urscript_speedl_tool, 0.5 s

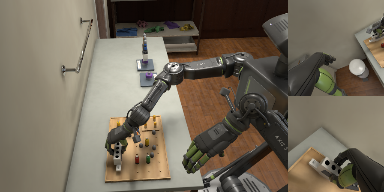R -127 879 741, 0 100 2, -100 0 -7, 24, tips 15 27 124, 23 66 125, 5 66 125, -10 40 61, -21 39 55. L 173 614 488, 0 100 0, 96 0 28, 96, tips 15 12 123, 21 -106 124, 4 -106 125, -13 -107 122, -28 -104 102. Base. Camera 949, -1 61 79, 100 1 0

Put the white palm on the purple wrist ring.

speedl(in_tool([-0.008, -0.001, -0.041, 0.00, 0.00, 0.00]), a=5) # right
rq_move(231) # right
set_thumb([-0.001, 0.002, 0.000]) # right
set_index([0.000, 0.000, 0.000]) # right
set_middle([0.000, 0.000, 0.000]) # right
set_ring([0.000, 0.002, -0.005]) # right
set_little([-0.002, 0.002, -0.007]) # right
speedl(in_tool([0.000, 0.000, 0.000, 0.00, 0.00, 0.00]), a=5) # left
rq_move(0) # left
set_thumb([0.000, 0.000, 0.000]) # left
set_index([0.000, 0.000, 0.000]) # left
set_middle([0.000, 0.000, 0.000]) # left
set_ring([0.000, 0.000, 0.000]) # left
set_little([0.000, 0.000, 0.000]) # left
set_base([0.000, 0.000, 0.000])
